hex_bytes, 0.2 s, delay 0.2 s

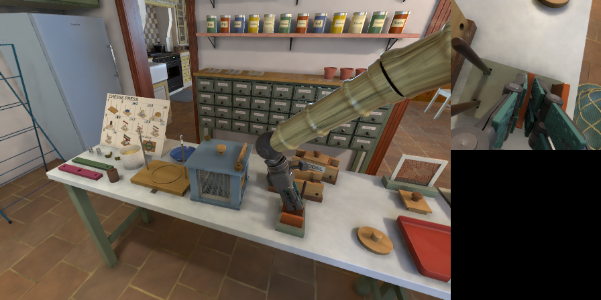R 232 506 502, 43 89 -16, -34 0 -94, 9. Base. Camera 580, 0 51 86, 100 0 0

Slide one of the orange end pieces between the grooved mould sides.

8B77C16D2840802781FFA800800800
